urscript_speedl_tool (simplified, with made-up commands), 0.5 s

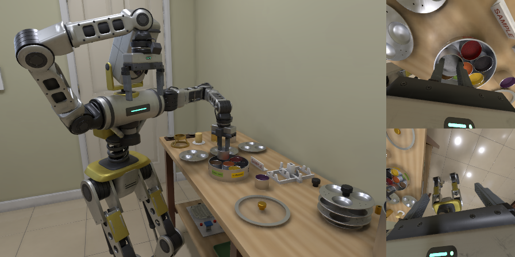R -147 125 810, 0 100 0, -65 0 -76, 110. L 139 460 1206, 0 100 0, 76 0 -65, 30. Base. Camera 557, 0 28 96, 100 2 0

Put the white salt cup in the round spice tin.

right: speedl(in_tool([0.000, 0.000, 0.000, 0.00, 0.00, 0.00]), a=5)
right: rq_move(0)
left: speedl(in_tool([-0.002, -0.002, 0.087, 0.00, 0.00, 0.00]), a=5)
left: rq_move(176)
set_base([0.000, 0.000, 0.000])
